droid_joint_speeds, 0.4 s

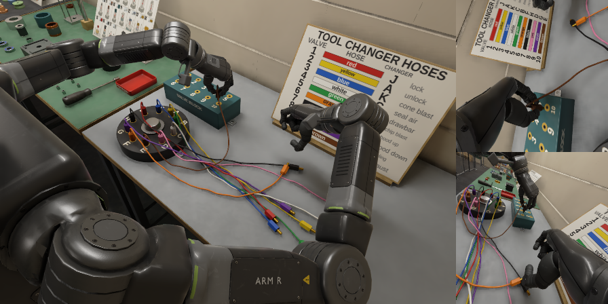R joints 56 39 -37 79 95 -78 -32, 532 -184 127, -12 29 -95, 49 85 19, 22, tips 17 21 106, 17 72 108, 7 44 74, -10 40 66, -21 39 60. L joints 73 31 -68 95 50 -69 7, 578 95 124, 25 23 -94, -69 73 0, 8, tips 15 -33 124, 24 -56 126, 6 -56 125, -10 -43 56, -22 -42 51. Torso joints 314. Base. Camera 17 -406 645, 53 43 -73, 64 -77 0

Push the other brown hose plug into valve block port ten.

[0.16, 0.00, -0.15, 0.00, -0.17, -0.23, -0.44, 0.77, 0.000, 0.000, 0.000, 0.000, 0.000, 0.000, 0.000, 0.000, 0.000, 0.000, 0.000, 0.000, 0.000, 0.000, 0.000, 0.00, 0.00, 0.00, 0.00, 0.00, 0.00, 0.00, 1.00, 0.000, 0.000, 0.000, 0.000, 0.000, 0.000, 0.000, 0.000, 0.000, 0.000, 0.000, 0.000, 0.000, 0.000, 0.000, 0.000, 0.000, 0.000, 0.000]
